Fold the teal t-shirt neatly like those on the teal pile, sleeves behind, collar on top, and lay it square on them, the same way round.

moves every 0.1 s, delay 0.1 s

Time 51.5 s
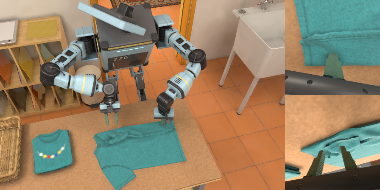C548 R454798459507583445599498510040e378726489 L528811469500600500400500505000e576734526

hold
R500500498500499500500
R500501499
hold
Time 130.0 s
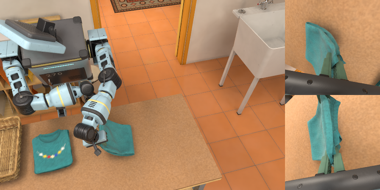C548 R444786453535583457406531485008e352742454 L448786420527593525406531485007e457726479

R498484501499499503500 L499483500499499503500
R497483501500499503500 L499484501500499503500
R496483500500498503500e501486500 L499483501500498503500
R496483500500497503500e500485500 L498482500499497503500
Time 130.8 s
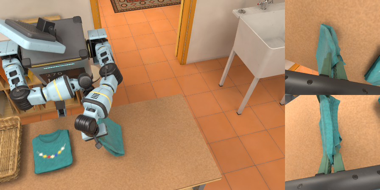C548 R441772453529586458405522480007e352732454 L447772420517595525405522479007e459720481

R491485498500495504500 L496484499499496504500
R490486498500495504500 L496486500499495504500
R488486497499494504500 L495487499499494504500
R486486496499492505500 L495486499499492504500
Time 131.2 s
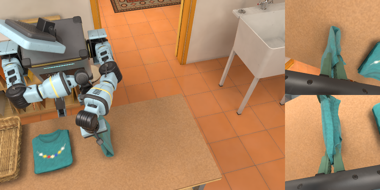C548 R437765452527587459405516473007e349728453 L445765420509596525405516473007e459717481

R483487496499491505500 L493486499499491504500
R481487495499490505500 L492486498498490505500
R479487493498488505500 L490488498498489505500
R478488492498487505500 L491489498499487505500
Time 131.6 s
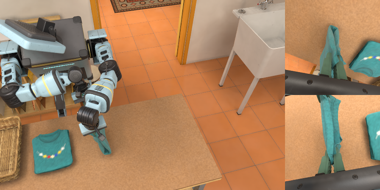C548 R430759451525589461409509460007e343724451 L442759419499597523409509460007e458715482

R477490490498487504500 L490489497499487505500
R476491489498487504500 L489490497498487505500
R476492489498487505500 L488492497498487505500
R477494489498487505500 L489494497498487505500
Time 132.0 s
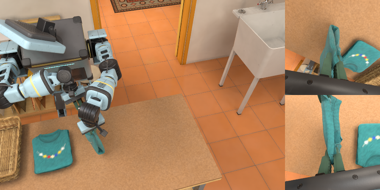C548 R419754446527589464418501442007e332722448 L437754418487597520418501443007e459714482

R477495487498488505500 L489496496498487504500
R478496485498488504500 L489497495498488504500
R478497483498488504500 L488497494497488505500
R477498483498488504500 L487497493497487504500
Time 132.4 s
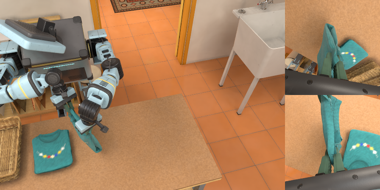C548 R409751440527590466431494428007e321722446 L432752417478597513431494428007e461713483

R478498482497487504500 L487497492498487504500
R478498480497487504500 L486497491497488504500e501495502
R478498479497488504500 L486498491497488504500
R479498479497488504500 L487498492497488504500
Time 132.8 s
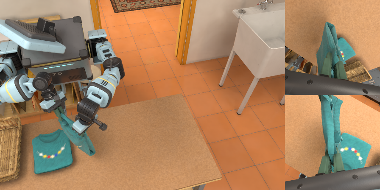C548 R399751432528590468447487416007e310723445 L426751413470595504447487416007e463712484

R480498478497488504500 L487499491497488504500
R481499478497488503500 L487499491497488504500
R481499479497488503500 L487499492497488503500
R482499480497488503500 L487499493497488503500
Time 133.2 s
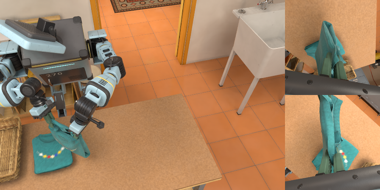C548 R390750423529591469464481409007e301725446 L420750409465593494464481409007e464712485

R484499481496489503500e485499503 L488499493496489503500
R485500481496489503500 L489500494496489503500
R486500482496489502500 L489500495497489502500
R486500482497489502500 L489500495497489502500
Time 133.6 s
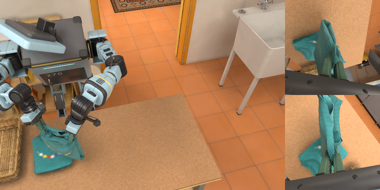C548 R383750414530591470482474405007e295725447 L415750406463591483482475405007e466711486

R487500482497490502500 L489500494496490502500
R488501483497490502500 L490500495497490502500
R489501484496490502500 L490500495497490502500
R490500484496491501500 L490500495497491502500
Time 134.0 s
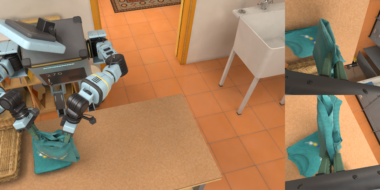C548 R377750406532590471498470405007e291727447 L410750404464589473498470405007e466709487

R491500484497491501500 L491501496497491501500
R491501485497491501500 L491501496497491501500
R492501486497492501500 L491501496497492501500
R493500487497493501500 L492501497497493501500
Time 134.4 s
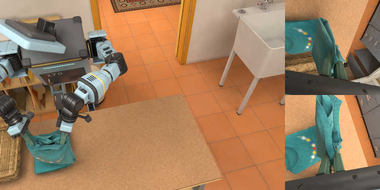C548 R373750399535589471512465407007e289728448 L406750402466587464512466407007e466707487

R494500488497493501500 L492500497497493500500
R494501488497493500500 L492500497497493500500
R495501489498493500500 L493501497498493501500
R495501490498494501500 L494501497498494501500
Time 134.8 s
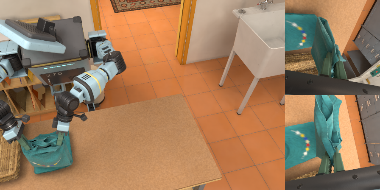C548 R370751394537588471522462410007e288729448 L402751400470585456522462410007e464705487

R496501491498494501500 L494500497498495500500
R497501492498495500500 L495500498498495500500
R498500495 L497500498
hold
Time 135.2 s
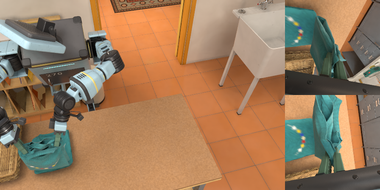C548 R368751389539588472530459414007e289730448 L400751399474583452530459414007e461703487

L501500500500499500500
hold
L500500500
hold
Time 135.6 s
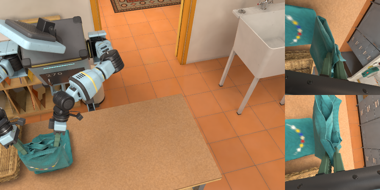C548 R368751389539588472530459414007e289730448 L399751399474583451531459414007e461703487

hold
L500500500
hold
hold
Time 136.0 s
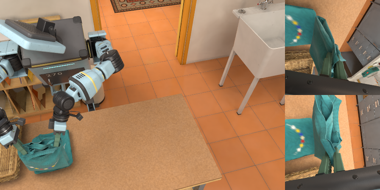C548 R368751389539588472530459414007e288730448 L399751399474583451531459414007e461703487

hold
hold
hold
hold
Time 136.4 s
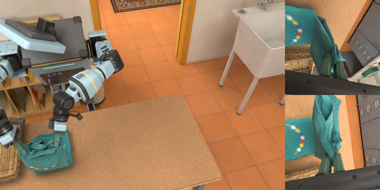C548 R368751389539588472530459414007e288730448 L399751399474583451531459414007e461703487

hold
R503501495499499500500 L503501496
R506502491 L506502491499500500500
R507504490499500500500 L507504490498500499500
R506505492498500500500 L506505492498500499500
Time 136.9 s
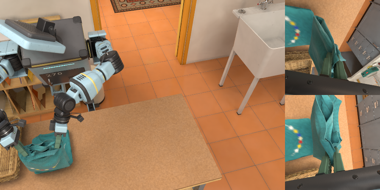C548 R369752387540587472531458414007e290730447 L401752396474583450531458415007e461704486

R504506496497500499500 L504505496498500499500e500500500
R502507500497500499500 L501507499498500499500e501498502
R499510504498500499500 L499510503497500499500
R497513506497500499500 L498513506497500500500
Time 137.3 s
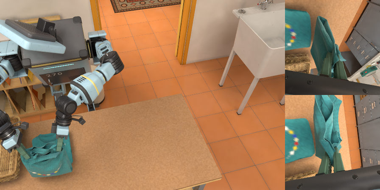C548 R371755385540586468530455416007e291732447 L402755395476582448530455416007e461705486

R496515509497500499500 L497514509497500500500
R496514510497499499500 L496514510497500499500
R496513511497499498500 L495513511496500498500
R496513512496500498500 L496514512496500498500
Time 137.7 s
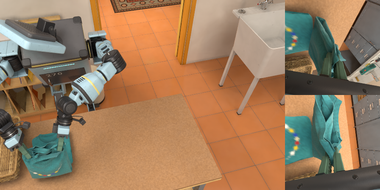C548 R369761389542584465530451418007e285736449 L401761399477579444529451418007e463704488

R496512513496500499500 L496513513496500499500
R495513515496500499500 L495512514496500499500
R494512515495500498500 L495512515495500498500
R494512516495500498500e482505510 L494512515495500498500e504502501
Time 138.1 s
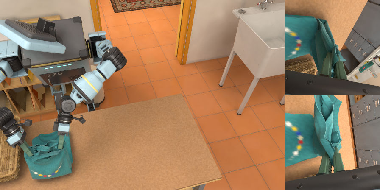C548 R367767395544580459528445422007e278740452 L399767405479576439528445422007e464701489

R494512516495500499500 L494511516495500498500
R495512516495500499500 L495512516495499498500
R495512516495500498500 L494512515495500498500
R494512516495500498500 L494512516495500498500
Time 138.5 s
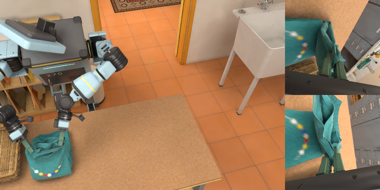C548 R365772402545575453526438426006e270742456 L396772412481572433527438426007e465701490

R494512515496500499500 L495512515495500499500
R495512515496499499500 L495512514496500499500
R495512514496499498500 L495512514496500499500
R495512514496500498500 L494511514496500499500e497507496
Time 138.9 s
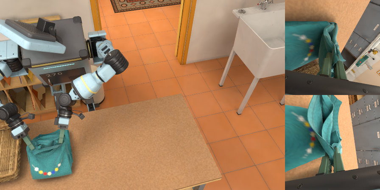C548 R362777409547571448525432431006e264746460 L394777418482567428525432431007e466705488

R495511514496500498500 L495511513496500498500
R495510513496500499500 L495510512496500498500
R496510512496500499500 L496510512497500499500
R497510511497500499500 L496510512497500499500
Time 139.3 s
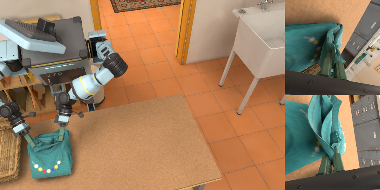C548 R360782415549566443524428435006e259749465 L392782424484563424523428435007e465708486

R496509511497500499500 L496509511497500499500
R496508510497500499500 L496509510497500499500
R497508509498500499500e494501506 L497508509497500499500
R497507509498500499500 L497508509497500499500
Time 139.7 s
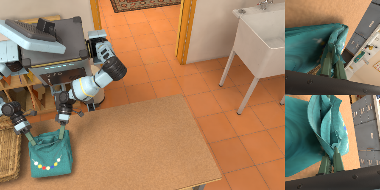C548 R358786419550563441522424438006e256752468 L390786429485560421522424438007e464712485

R497506508498500499500 L497507507
R498506507498500499500 L497505506498500500500
R499502504 L499502504
L500501502
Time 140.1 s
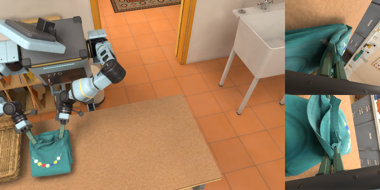C548 R357789422551561439521422441006e254753471 L389789432485557419522422441007e462715483

R500500500
hold
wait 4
R499501502 L500501502e497497500
R499502503499499500500 L499502504
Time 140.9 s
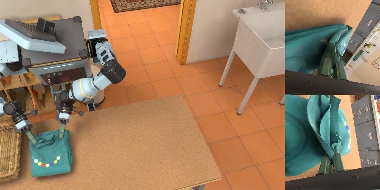C548 R357789423551561439521422441006e254753471 L389789432485557419522422441007e462716483

R499503505 L499503506
R499503506 L499504507499499500500
R499504506499499500500 L499505508
R499505506 L498505508499499500500
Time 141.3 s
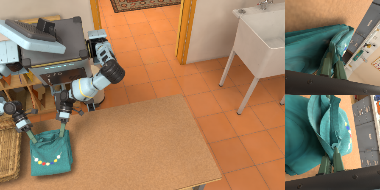C548 R357790425551560439522422442006e253754472 L389790435485557419522422442007e461716482

R499506507499498500500 L498505508499498499500
R498506507 L498506509499498499500
R498506506499499500500 L497506508499498500500
R499506505499499500500 L498506507
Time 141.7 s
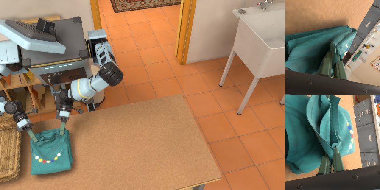C548 R356793427552559439523421443006e252755474 L388793438488556418523421443007e459719481

R499505505 L498506507499499500500
R498505505499499500500 L498506506499499500500
R499505504 L498504505500499499500
R499503503500499499500 L499503504500499499500
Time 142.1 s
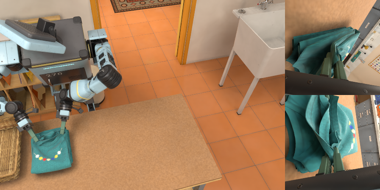C548 R356795430553559439524420444006e251756475 L387795441489555417524420445007e457722480

R500502502500499500500 L499502502
hold
R500500500 L500500500
hold
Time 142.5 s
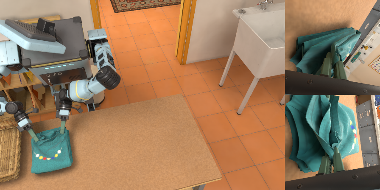C548 R355796430554559439525420445006e250756476 L386796442490555417524420445007e455723479

hold
R500500500500499500500 L500500502500499501500
L499501503500498501500
R500501500500498501500 L498501504500498501500
R500501501500497501500 L498501504500497501500e494499498
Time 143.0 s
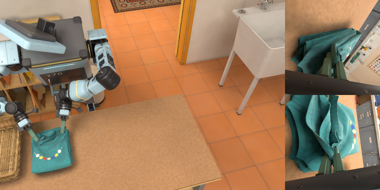C548 R355796430554559440525420445006e250756476 L386796443491555417526420445007e455724479

R500501501500497501500 L498501505500497501500e494499498
R499501501500497501500 L499501504500497501500
L499501504
R500501500500498501500 L499500503500498500500
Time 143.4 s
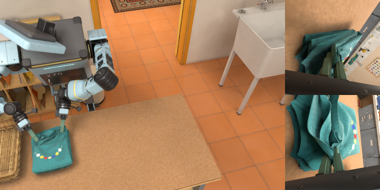C548 R355797431556560443529421446006e249755476 L385797445494555417529421446007e452724478

L499500502
hold
hold
hold
R500499500500500500508 L500499500500500501507
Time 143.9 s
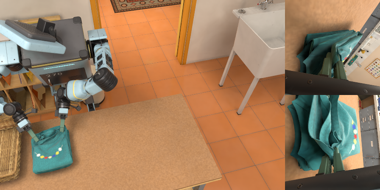C548 R355797431556560444530421446006e249755477 L385797446495555416530421446007e451725478

R500499500500500500516 L500499500500500501515
L500500500500500500500
L500500500
hold
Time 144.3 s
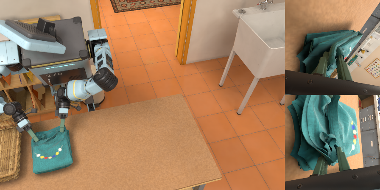C548 R355797431556560444530421446022e249755476 L385797446495555416530421446022e452725478

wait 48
R500500501
R499500504502500501500 L498500503502500501500
R497500507505500501500 L497500507504501502500
R496500509506500502500 L497500509505501502500
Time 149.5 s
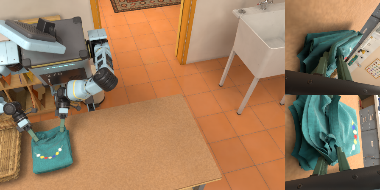C548 R355797432556561444531422445022e249754477 L385797446495556417531422446022e452725478

R497500509505500502500 L497500508505500502500
R497500509505500502500e499491499 L497500507505500503500
R496501508505500502500e499492500 L497501508506501503500
R496501508505500502500 L498501508506501502500
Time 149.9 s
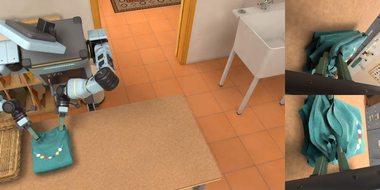C548 R354797436554567450533428439022e248752477 L383797450492561422533427440022e454724479

R497501508505500502500 L498501507505500502500
R499499505503499501500 L498500504
hold
hold
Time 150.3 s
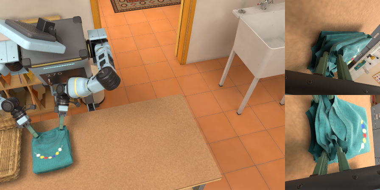C548 R352797439553571454535433435022e248750477 L382797453489566426535433435022e455724479

hold
R498500504503501501500 L499500503502500501500
R497501507505501502500 L497500506505501502500
R497500508505500502500 L497500508506501502500
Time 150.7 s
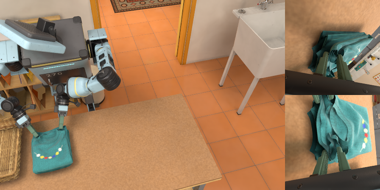C548 R352797440552573456535435433022e248750477 L382797454489568428535435433022e456724479

R497500508505500502500 L497500508505500502500
R496500508505500502500 L497501507505500502500
R496501508505500502500 L497501507505501502500
R497501508505500502500 L497500507505501502500
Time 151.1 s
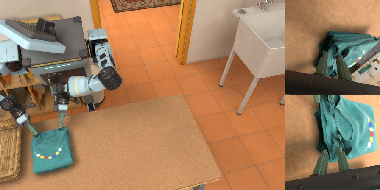C548 R350797443550578462537441428022e247749477 L381797457486573434537442428022e457724480

R497500508505500502500 L498500507505500501500
R497500508506501501500 L498500507505500501500
R497500508506501501503 L497500507506500502503e502496501
R497500507505500502500 L497500506506500502500
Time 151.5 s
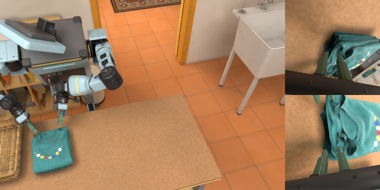C548 R349797447548582468537449423022e247748477 L379797460484578440538448423022e458724480

R497500506505500503503 L498499505505501502504
R498499506506500503500 L498499506506501502500
R498498507507500502503 L498498507507500502503
R497496507507501502500 L498497506507500503500
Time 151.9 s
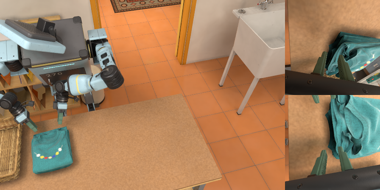C548 R348797450545586476539457419031e247747477 L378797463481583447539457418031e460723481

R497495507507501503503 L498495506508501503503
R498493506508500503500 L498493506508501502500
R498490505507500502503 L499490504506501502503
R498487505506501502500 L499486503506501502500
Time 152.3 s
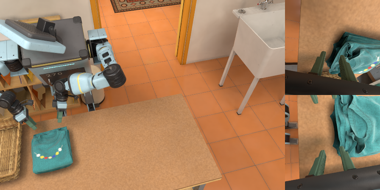C548 R347794453541590485540468414037e248745475 L378794466477587457539468414037e463722482

R499484504505501502503 L499484503505500501503e505488504
R499484502504500501500 L499484502504500501500e502488504
R499487501503500501500 L499487500503501501500e503490504
R500493501 L500492500
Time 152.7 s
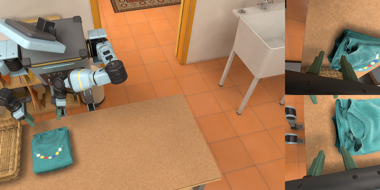C548 R346787454539592491539475412040e249742474 L377787467475590463539475412040e465717484

hold
hold
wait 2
R502498496501501500495 L500499495501500501496
R505496492502501499489e504496495 L501497490501501503489
